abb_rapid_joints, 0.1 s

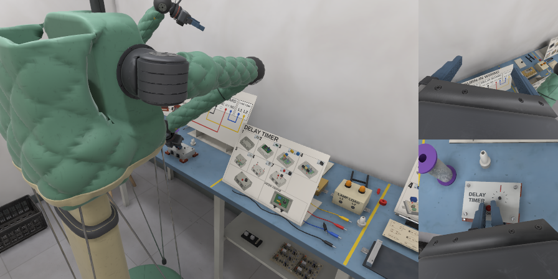R joints 82 -5 -133 114 -152 76 129, 488 196 60, 57 16 -81, 26 -97 0, 13. L joints 50 46 -18 128 -118 83 16, 727 244 656, 74 -45 -51, -56 -82 -9, 110. Torso joints 871. Base. Camera -374 -815 840, 65 59 -49, 67 -74 -1
T_ROB_R: MoveAbsJ [82.3,-4.8,-132.9,113.9,-152.0,76.4,129.5], vmax, fine, tool0;
T_ROB_R: g_MoveTo 12.5;
T_ROB_L: MoveAbsJ [50.1,46.3,-18.4,128.4,-118.1,82.9,16.1], vmax, fine, tool0;
T_ROB_L: g_MoveTo 110.0;
Set_torso [871.0];
Set_base [0.0,0.0,0.0];

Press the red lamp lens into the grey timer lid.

T_ROB_R: MoveAbsJ [81.6,-5.0,-133.5,112.7,-152.2,75.5,129.4], vmax, fine, tool0;
T_ROB_R: g_MoveTo 0.0;
T_ROB_L: MoveAbsJ [50.0,46.3,-18.4,128.3,-118.1,82.8,16.0], vmax, fine, tool0;
Set_base [-0.1,0.0,0.0];
